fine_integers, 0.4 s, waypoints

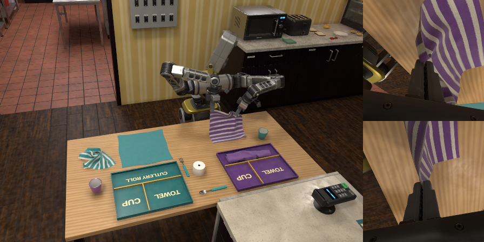R 329 -105 177, 10 -1 -99, 99 -1 10, 2. L 350 70 135, -24 -27 -93, 75 -66 0, 2. Base. Camera 1708 -798 1178, -77 27 -58, 30 95 4
32905,-10537,17670,21751,21547,1016,187,34971,7018,13478,26853,12164,-5093,239,0,0,0

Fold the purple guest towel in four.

30219,-10727,15170,21747,21552,1018,265,32693,7118,11278,26048,13763,-4698,315,-4,-4,-3
